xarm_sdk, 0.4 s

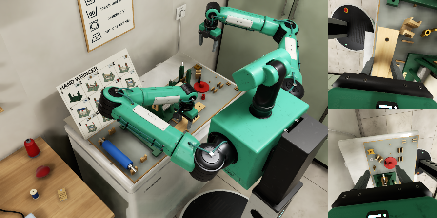R 605 -359 242, 1 0 -100, -99 -12 -1, 76. L 392 12 77, 1 -1 -100, 100 7 1, 49. Camera -268 775 1267, 49 -46 -74, -67 -74 2
right.set_servo_cartesian([604.9, -358.8, 241.5, -179.6, 0.2, -83.1])
right.set_gripper_position(587)
left.set_servo_cartesian([392.4, 11.8, 77.4, 179.5, 0.7, 93.9])
left.set_gripper_position(377)

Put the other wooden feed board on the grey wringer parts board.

right.set_servo_cartesian([604.8, -359.7, 241.1, -179.6, 0.2, -83.1])
left.set_servo_cartesian([387.0, 35.3, 34.9, 179.8, 0.5, 93.5])
left.set_gripper_position(301)
